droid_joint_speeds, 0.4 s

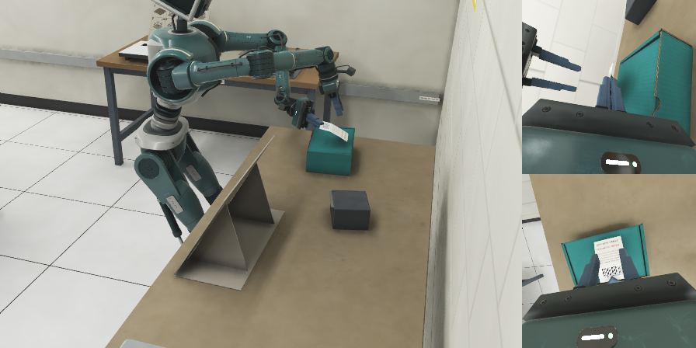R joints 104 11 -106 69 -91 73 -117, 610 -43 1014, 35 -3 -94, -7 -100 0, 36. L joints 88 28 -124 104 -41 -42 50, 541 -28 949, 71 -69 -14, -18 1 -98, 0. Torso joints 393. Base. Camera 558 -2002 1757, -10 88 -46, 99 12 1

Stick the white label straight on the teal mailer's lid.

[-0.22, -0.14, -0.06, -0.31, -0.09, -0.17, -0.11, 0.67, 0.00, 0.00, 0.00, 0.00, 0.00, 0.00, 0.00, 1.00, 0.000, 0.000, 0.000, 0.000]
